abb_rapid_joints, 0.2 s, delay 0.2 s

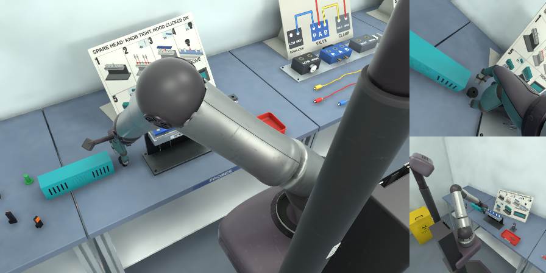R joints -62 49 -37 102 24 7 20, 537 270 909, 0 0 -100, 100 1 0, 42, tips 15 18 124, 24 75 125, 6 75 125, -10 40 66, -21 39 60. Torso joints 728. Base. Camera -160 380 1657, 61 -35 -71, -49 -87 1
MoveAbsJ [-62.4,49.2,-36.6,101.7,24.3,6.6,19.6], vmax, fine, tool0;
g_MoveTo 42.1;
Set_thumb [15.1,18.3,124.4];
Set_index [23.9,75.4,125.3];
Set_middle [6.0,75.4,125.2];
Set_ring [-9.8,40.2,66.0];
Set_little [-21.0,39.4,59.7];
Set_torso [727.6];
Set_base [0.0,0.0,0.0];

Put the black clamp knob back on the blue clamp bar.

MoveAbsJ [-61.2,50.9,-35.0,101.6,24.6,4.6,19.7], vmax, fine, tool0;
g_MoveTo 42.4;
Set_thumb [15.2,18.4,124.4];
Set_index [23.8,75.7,125.3];
Set_middle [5.9,75.7,125.2];
Set_ring [-9.9,40.1,66.0];
Set_little [-20.7,39.4,59.8];
